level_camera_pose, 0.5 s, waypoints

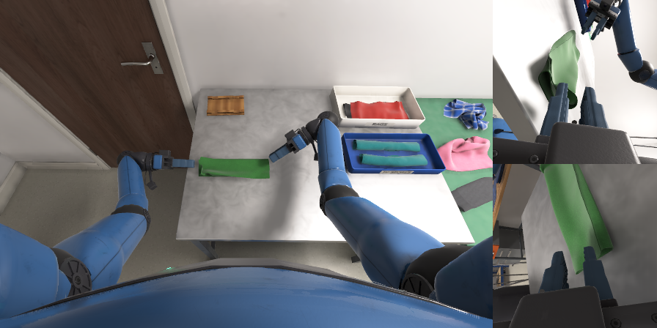R 102 701 431, -80 49 -34, 16 72 68, 22. L -208 715 411, 99 11 1, 11 -88 -47, 18. Base. Head 0 60. Camera 756, 0 87 50, 100 0 0
R526675358420549466516572568022 L448679353599511501511412453018 B500500500 E500500

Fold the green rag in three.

L447678353599511502511412453019 B500501500
